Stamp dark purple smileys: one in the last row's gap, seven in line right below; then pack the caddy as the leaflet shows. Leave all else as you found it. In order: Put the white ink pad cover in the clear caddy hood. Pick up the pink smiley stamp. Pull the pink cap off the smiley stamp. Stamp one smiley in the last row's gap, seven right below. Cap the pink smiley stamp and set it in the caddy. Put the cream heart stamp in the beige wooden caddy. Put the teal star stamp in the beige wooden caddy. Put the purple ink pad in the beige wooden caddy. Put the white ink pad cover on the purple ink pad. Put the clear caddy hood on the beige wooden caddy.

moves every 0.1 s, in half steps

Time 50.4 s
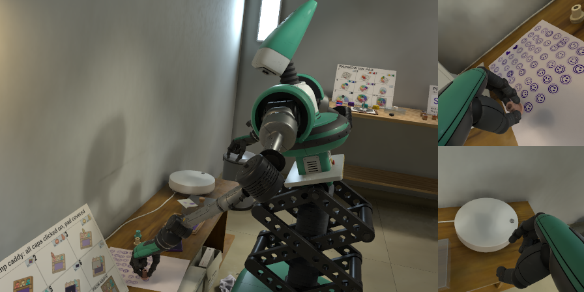C515 R535652756468591472434500575028t515517624i515577625m506543574r490541566l478539559e646587729 L465693561498600504597503476010t514466624i524442625m506440625r490458557l478459552e542590516

L498502476t500496499l501501503
L499508490t500494499
L502518500t500493498i500502499m500504498l501500500
L502526500r500500499l500499499
L502524500t500494498
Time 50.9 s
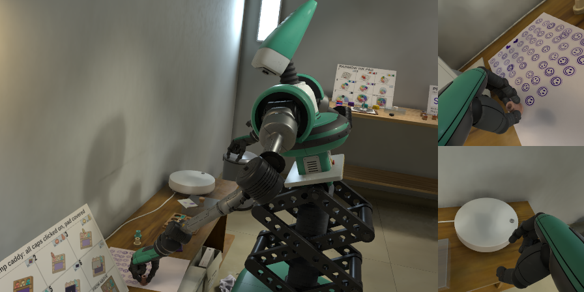C515 R535652756468591472434500575028t515517624i515577625m506543574r490541566l478539559e646587729 L465697559498600504597503476010t515466624i524443625m506441624r490458559l478459553e542592517

hold
Lt500490497i499503499r500500499
Lt501485496i499505499m500506499l500500499
Lt501481494i498507498m500508498r500499498
Ll500500499
L502508498t501484495m500507498e490494501
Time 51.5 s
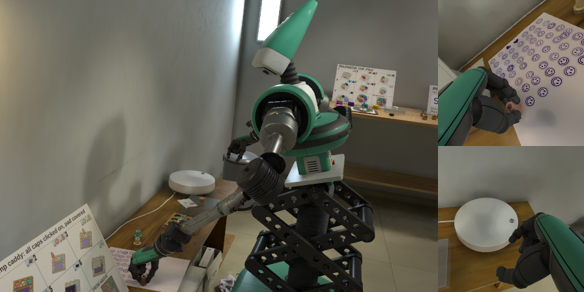C515 R535652756468590472434500575028t515517624i515577625m506543574r490541566l478539559e646587729 L465697559498600504597503476009t515466624i524443625m506441624r490457557l478459552e542593517

Lt500487496i499505498m500505498l500499499e484490500
L502498498t500490497i499504499m500504499
L502482500t500492497i500503499m500503499
L503462508500500502500
L506446521502500504500t499495498i500502499m500503499
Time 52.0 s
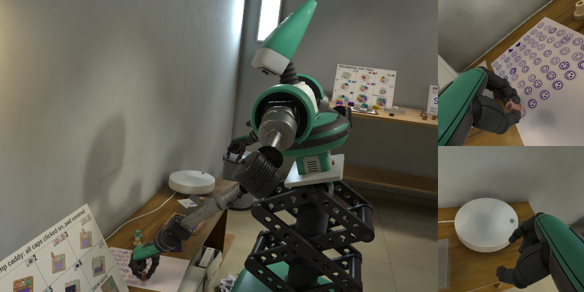C515 R535652756468591472434500575028t515517624i515577625m506543574r490541566l478539559e646587729 L465693559498600504597503476009t515465624i524443625m506440625r490457556l478458551e540588516

L517452550501500506500t499496499r500501501l501501501
L526468583501500508500t500492498i499503499m500505498
L532482604503500508500t501490497
L531484610503500510500t501491497r499499499
L533488610503500510500t500492498l500499499
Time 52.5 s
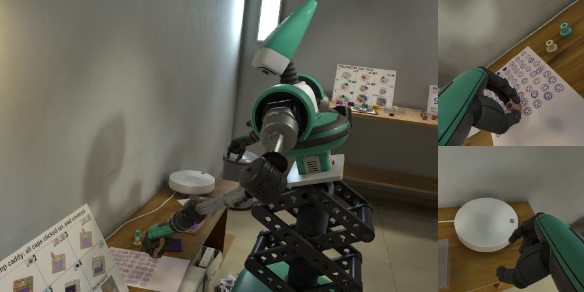C515 R535652756468591472434500575028t515517624i515577625m506543574r490541566l478539559e646587729 L472685582490599506596511476009t515465624i524443625m506440625r490458557l478459552e544592516

L533490612501500508500t500493498
L533492612501500508500
L531492612503502508500
L533496612503502508500e522576559
L533498612503500508500e520574566
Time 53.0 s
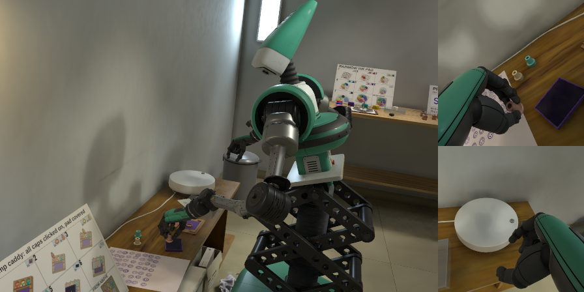C515 R535652756468591472434500575028t515517624i515577625m506543574r490541566l478539559e646587729 L479683608483598508595518476009t515466624i524443625m506440625r489457556l478458551e551611528

L533502612503500508500e521570574
L533504610503500510500t500493498i499502499l501501500e524566579
L533504610503500510500e524560583
L533506610503500510500e522554587
L531506610503500510500e519546590
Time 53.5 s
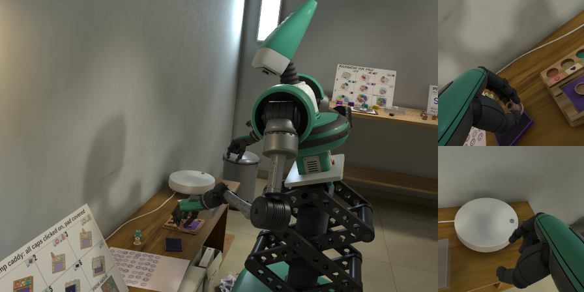C515 R535652756468591472434500575028t515517624i515577625m506543574r490541566l478539559e646587729 L488685639474596510593527477009t515466624i523443625m506440625r489457556l478459551e556628548

L533508610503500510500t500492498i500503499e517538592
L531508608501500510500e496528584
L532510602501500508500e466518575
L524508581501500508500e452510558
L518506558t500491497e460504540
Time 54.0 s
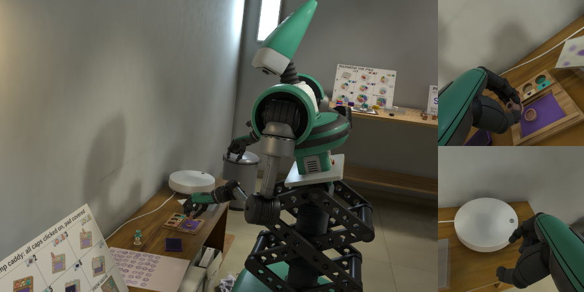C515 R535652756468591472434500575028t515517624i515577625m506543574r490541566l478539559e646587729 L495687663467594511591535478009t515465624i524443625m506440625r489457556l478459551e553634569

L509504533502502502500i499503499m500506497l500499500e476500524
Le489500509
L502500500t500493498m500505498
Li499502500
hold
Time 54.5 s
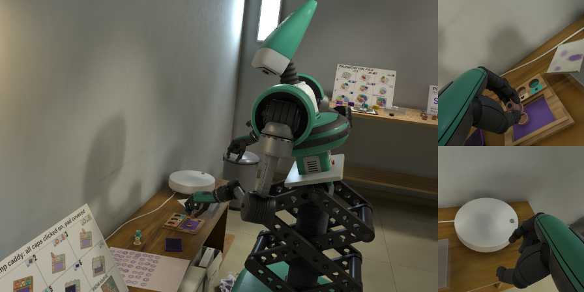C515 R535652756468591472434500575028t515517624i515577625m506543574r490541566l478539559e646587729 L496687666466593512591535477009t515465624i524443625m506440625r489457556l478458551e550635571

L495514493500500502500
L489530487501500506500
L489534487501500506500t500494498l501501500
L495524493i500502499m500504498r500500501l501501501
L500512500t500495498
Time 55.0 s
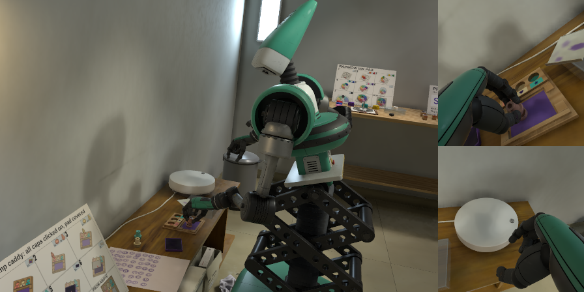C515 R535652756468591472434500575028t515517624i515577625m506543574r490541566l478539559e646587729 L494693664464592512590538477009t515466624i524443625m506440625r489457557l478459552e550634571

L504506498
L508502499t500493498m500505498
L508500497t501490497i499503499m500506498
L504498498497498490500t501488497i499504499r500500499l500500499
L496500500492498475500
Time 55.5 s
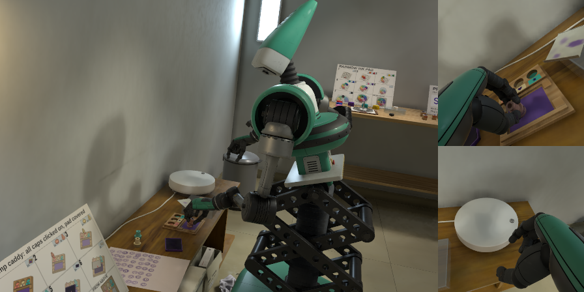C515 R535652756468591472434500575028t515517624i515577625m506543574r490541566l478539559e646587729 L496694664468594511591534478009t515465624i524443625m506440625r490457557l478459552e550635571

L492498503491500467500t501489497e481498508
L492498503491502465500t500491497
L492500503493502467500l500499500
L494502503495500471500i499503499
L496504502496500481500t500492498m500505498
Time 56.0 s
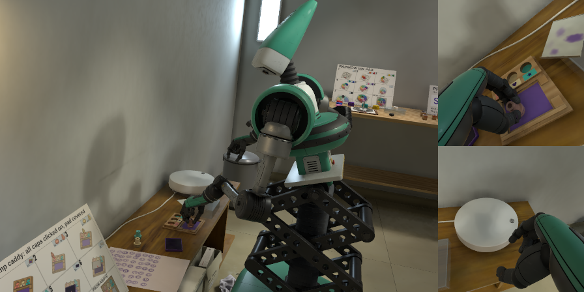C515 R535652756468591472434500575028t515517624i515577625m506543574r490541566l478539559e646587729 L495694664495600505597506476009t515465624i524443625m506440625r490457556l478458551e546634574

L498508500t500495499i500501500l501500500
L500512498m500504499r500500501l501501501
L502514498t500494498
L502514496m500504499
hold
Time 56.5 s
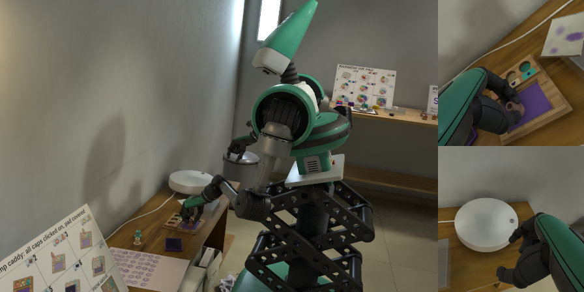C515 R535652756468591472434500575028t515517624i515577625m506543574r490541566l478539559e646587729 L494695664496600504597505476009t515466624i524443626m506440624r490457557l478459552e545634575

Lt500493498i499502499
Lt501491498m500505499r500500499
Lt501490497i499503498m500505498l500500499
L502498496t501489497i499504499m500506498
L502478498t501488497l500499499
L486464499498500498500i499506499r500499499
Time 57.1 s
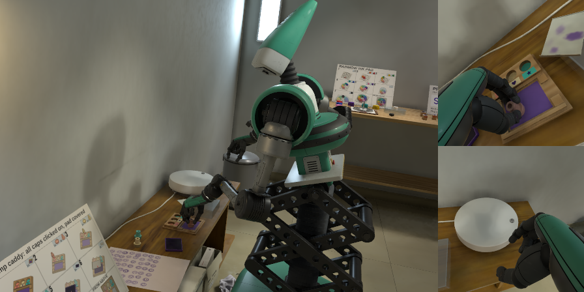C515 R535652756468591472434500575028t515517624i515577625m506543574r490541566l478539559e646587729 L495693664496600504597504476009t515465624i524442626m507440625r490458556l478459551e546634574

L462464498499500494500t500492498i499504499m499505498
L434478495497498490500t500494498i499503498m499504498e457488512
L414488493497498488500t499496499i500501499m500503499r500501501l501501501e444484519
L416492496497500490500t499497499r500501502l501501502
L434496495499500492500t500495499r500501503
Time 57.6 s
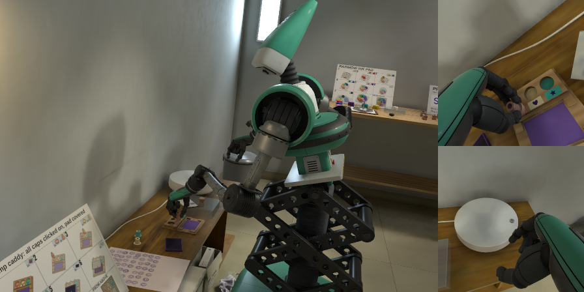C515 R535652756468591472434500575028t515517624i515577625m506543574r490541566l478539559e646587729 L479688663504600502597496476010t515466624i524442625m506440625r490458557l478459552e536631578

L462498498t500494498i499502499m500504498
hold
L498498500t500496499i499501500m500503499
Lt500495499i500502500m500503499l500500501
Lt500492497i499503499m499505498r500500499l501500500
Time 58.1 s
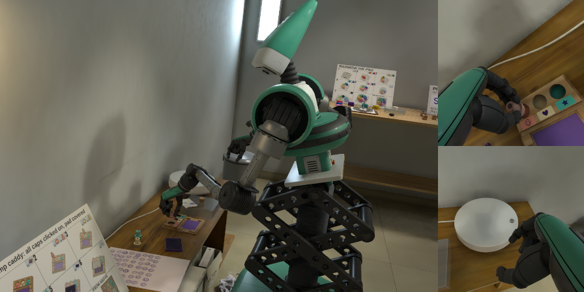C515 R535652756468591472434500575028t515517624i515577625m506543574r490541566l478539559e646587729 L474688663506600502597494476010t515466624i524442626m506440625r490458559l478459553e533631579

L500510500t500492498l500500499
L502522500t500494498i499502499m500504498r500500498
L502530500498500500500t500493498i500503499m500504498
L502526500t500492498m500505498r500499499
L498518500r500499499l500499499
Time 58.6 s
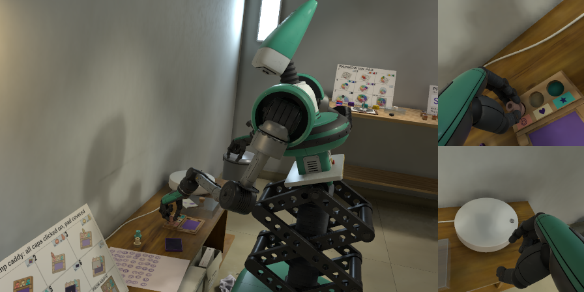C515 R535652756468591472434500575028t515517624i515577625m506543574r490541566l478539559e646587729 L474693663506600501597494477009t515466624i524443625m506440625r490458557l478459552e534631580

L498510500
L500506500503500508500
L504504498504500519500t500493498
L508504499504500519500
hold
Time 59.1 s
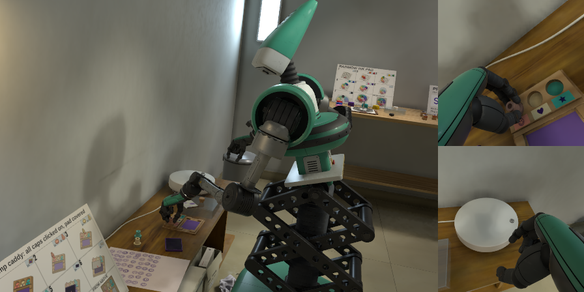C515 R535652756468591472434500575028t515517624i515577625m506543574r490541566l478539559e646587729 L475694663497600503597503476009t515466624i524443625m506440625r490457556l478458551e536632579

Lt500491497i499503499
Lt500492497
Lt500493498m500504499
Lt500497500i500501500m500502500
Lt500500501i500499500m500499500
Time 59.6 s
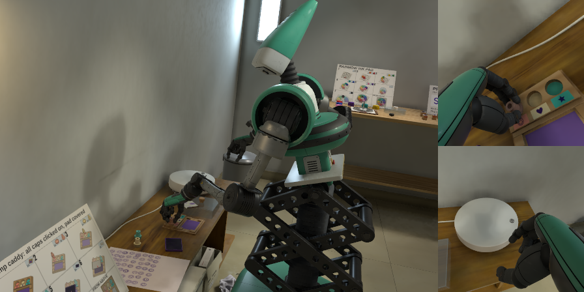C515 R535652756468591472434500575028t515517624i515577625m506543574r490541566l478539559e646587729 L475694663496600503597505476009t515466624i524443625m506440625r490457556l478458551e537632579

L500500498t500501500
Lt500502500i500498500m500498500
Lt500503499i500497500m500498500
Lt500504500i500496500m500496500
Lt500510500i500489500m500488500r500501502l501502502
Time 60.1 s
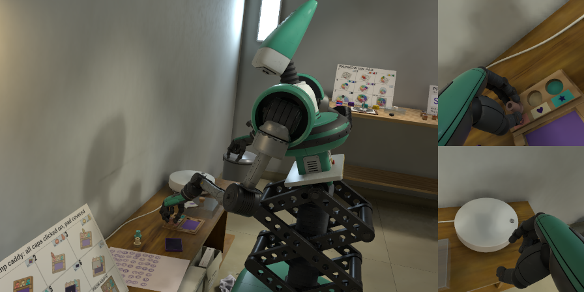C515 R535652756468591472434500575028t515517624i515577625m506543574r490541566l478539559e646587729 L475695663496600503597504477016t515469624i524439625m506438624r490457556l478458551e537632579

Lt500511500i500488500m500484500r500502506l500501503
Lm500488501r500501505l501502505
Lm500498501r500501503l500501503
L500494500r500500502l500500502
L500476500i499499500r500500502l500500502
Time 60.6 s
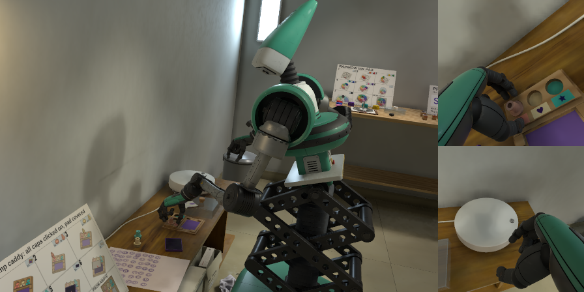C515 R535652756468591472434500575028t515517624i515577625m506543574r490541566l478539559e646587729 L475694663496600503597504476038t515480624i524427625m506425626r490459562l478460556e537632579

L498458496m501502500r500500502
L488456481498500498500r500500502e486494477
L478466462r500500502l501500502e481490466
L462478438498502496500
L452488419498504496500r500501501
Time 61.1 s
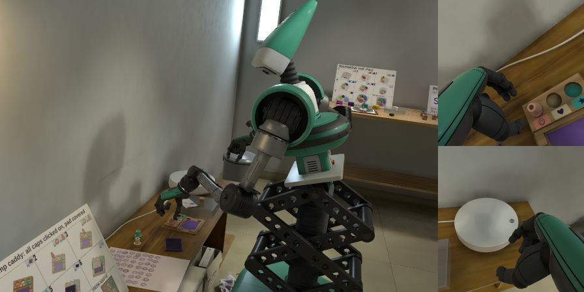C515 R535652756468591472434500575028t515517624i515577625m506543574r490541566l478539559e646587729 L471686656498600502597503476038t515480624i523427625m507427625r490459565l479460559e534630571

L445494408498502496500r500501501l500501501
L445498406498502496500
L447502406496502496500
L447504408496502496500e479470444
L448506412498502496500
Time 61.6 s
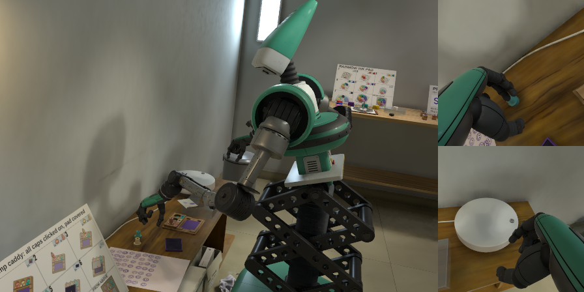C515 R535652756468591472434500575028t515517624i515577625m506543574r490541566l478539559e646587729 L457685632501600500596499474038t515480624i523427625m507427625r490460566l479461560e530624557

L452508417498502496500
L462508436498502498500
L474506455
L486502477
hold
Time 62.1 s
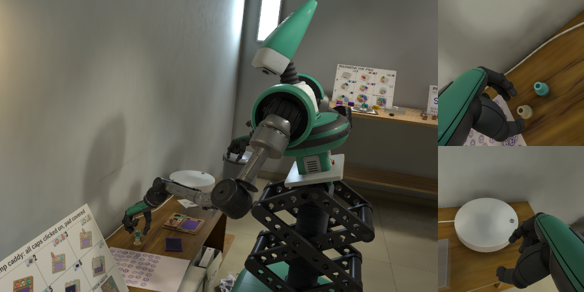C515 R535652756468591472434500575028t515517624i515577625m506543574r490541566l478539559e646587729 L448687618503600499596497472038t515480624i523427625m507427625r490460566l479461560e527620550

hold
hold
L502514500t500497500i500503500m500504500
L502528500t500491500i500509500m500509500
L502538500t500488500i500512500m500513500
L500536502t500489500i500512500m500508500
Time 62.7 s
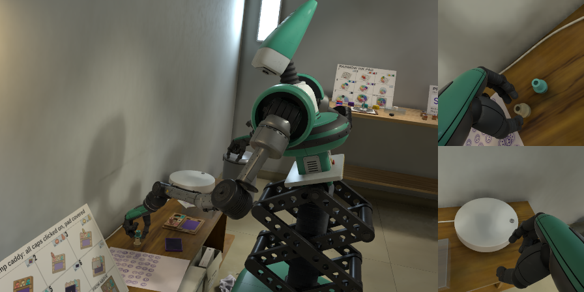C515 R535652756468591472434500575028t515517624i515577625m506543574r490541566l478539559e646587729 L448691617503600499596497473027t515475624i523432625m507433626r490460566l479461560e528621551

L500530502t500497500i500505500m500506500
L500518500t500497500i500503500
L500508500t500496499i500503499m499503499
Lt502484495i499508497m499508496r500500498l501499498
Lt503477491i498511496m499511494r500500497
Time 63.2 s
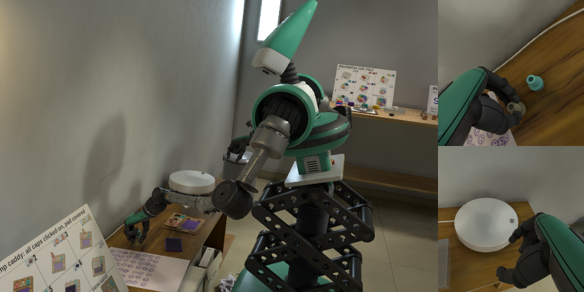C515 R535652756468591472434500575028t515517624i515577625m506543574r490541566l478539559e646587729 L448696618503600499596497472010t515467624i524442625m506441625r490460566l479461559e528622553

Lt502481493i498509497l501500497
Li498509497m500510496r500500497l501500497
Lt501483494r500500497
Lt501484494m500509496r500500497l500500498
Lt501486495i499508497m499508496r500500497l500500498
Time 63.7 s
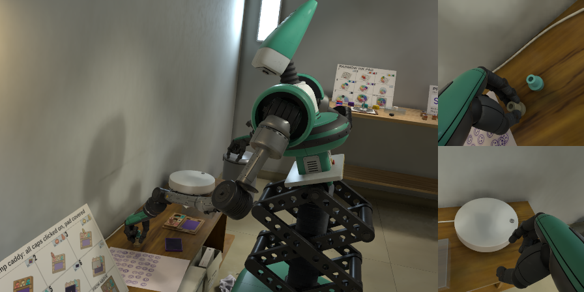C515 R535652756468591472434500575028t515517624i515577625m506543574r490541566l478539559e646587729 L448696618503600499596497473009t515466624i523442625m507441625r490460561l479461555e528622553

Lt501487496i499507498m499507497l500500498
Lt501488496i499506498r500499497l500499498
L500498500t501489496l500499498
L500486500t500492498i499504499m500505499
L500468500r499499498l500499499
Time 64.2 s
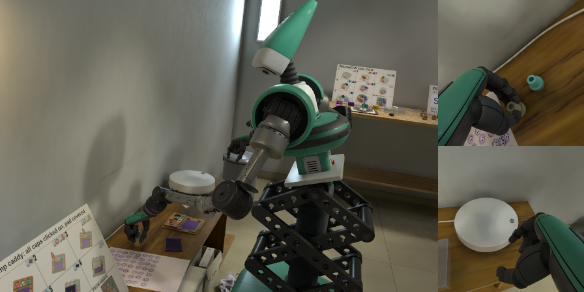C515 R535652756468591472434500575028t515517624i515577625m506543574r490541566l478539559e646587729 L448694618503600499596497473009t515466624i524442625m506442625r491459558l479460552e528622553

L501448506500500498500l500499499
L508438517m500504498r499499499
L521444546498498498500t500492498r500498499l500499499e489498509
L538460578498498496500t500493498i499503499
L549476597498498496500
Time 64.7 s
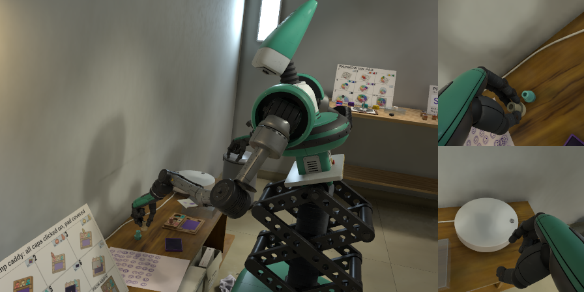C515 R535652756468591472434500575028t515517624i515577625m506543574r490541566l478539559e646587729 L453683626505600498596495474010t515467624i523442625m506441625r490457556l478458551e526621553

L550486601498498496500
L550494601
L550498603498500496500i500503499m500503498
L550502601e498516576
L550504601498498498500e500512578
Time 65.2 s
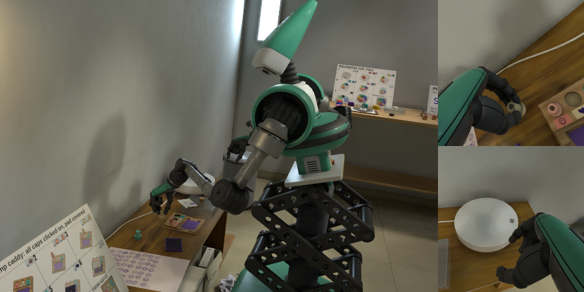C515 R535652756468591472434500575028t515517624i515577625m506543574r490541566l478539559e646587729 L467681654508600497596491475010t515467624i524442625m506441625r490457556l478458551e527627572

L550508599498498498500t500492498i499504499m500504499e504508579
L547512593500498496500t500491497i499504498m500505498e508506579
L533522568i499505498e508502559
L520532538i499504498
L509524515500500500500t501491497i499505499
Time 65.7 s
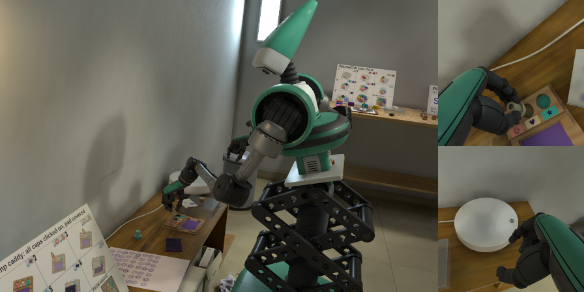C515 R535652756468591472434500575028t515517624i515577625m506543574r490541566l478539559e646587729 L476687672510599497597489476009t514466624i524443625m507441625r490457556l478458551e528628588

Lt501488496i499506498m499506497
Lt501487496m499507497
L500500498
L500502498
L502514498504500502500
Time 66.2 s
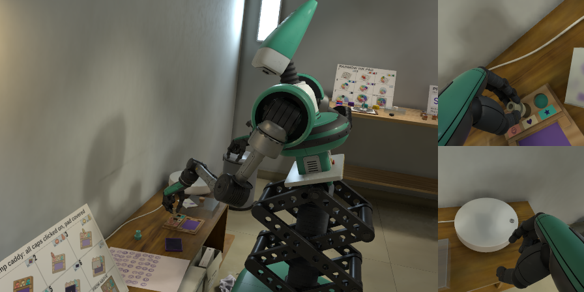C515 R535652756468591472434500575028t515517624i515577625m506543574r490541566l478539559e646587729 L476688672510599497597489476009t514466624i524443625m506441625r490457556l478458551e529628589

L504526498505500507500
L504530496
L502524498
L498516502
L498510502502498502500
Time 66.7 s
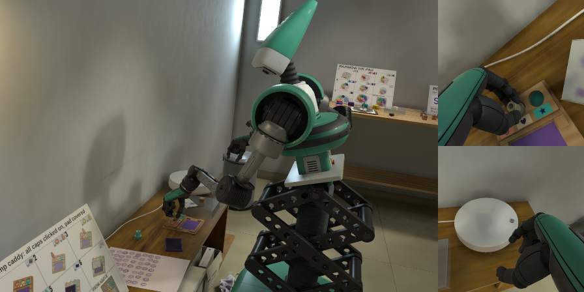C515 R535652756468591472434500575028t515517624i515577625m506543574r490541566l478539559e646587729 L476694672507600499597493476009t515466624i524443625m506442625r490457556l478458551e531629588

L502504500505498511500
L506506497506500519500
L506504497
L502502498501500506500
hold
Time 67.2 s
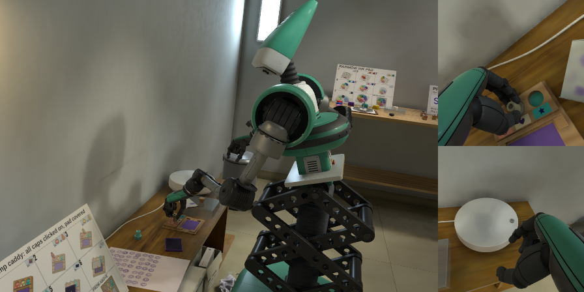C515 R535652756468591472434500575028t515517624i515577625m506543574r490541566l478539559e646587729 L476694672498600502597502476009t514466624i524443625m506442625r490457556l478458551e533630586

Lt502489497m500506498
Lt501491497i499505498m500504498
L502500500t500497499i500502499m500501499
Lt500501500i500499500m500499500
Lt500501500i500499500m500499500
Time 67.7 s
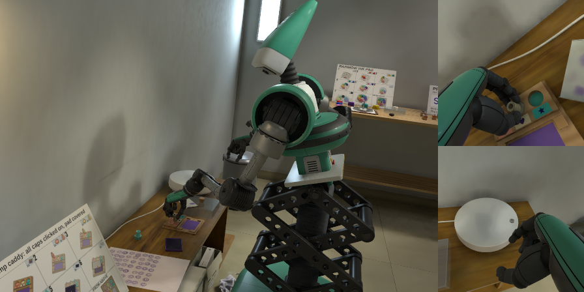C515 R535652756468591472434500575028t515517624i515577625m506543574r490541566l478539559e646587729 L477694672498600502597502476011t514467624i524442625m506440625r490457556l478458551e533630586

L500500500t500502500i500498500m500498500
Lt500502500i500497500m500498500
Lt500506500i500492500m500493500r500501501l500501501
Lt500511500i500487500m500486500r500501502
Lm500484500r500502506l501502505
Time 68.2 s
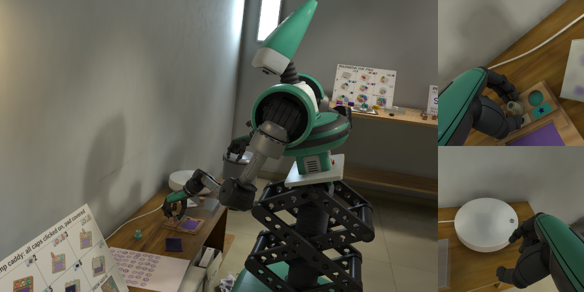C515 R535652756468591472434500575028t515517624i515577625m506543574r490541566l478539559e646587729 L477694672498600502597502476030t514475624i524431625m506430625r490458557l478459552e533630586

L500498500m500492500r500501504l501501503
Lm500499500l501501506
L500492500t501501501r500502503l500501504
L500474500r500502504l500501504
L496458496l500500502
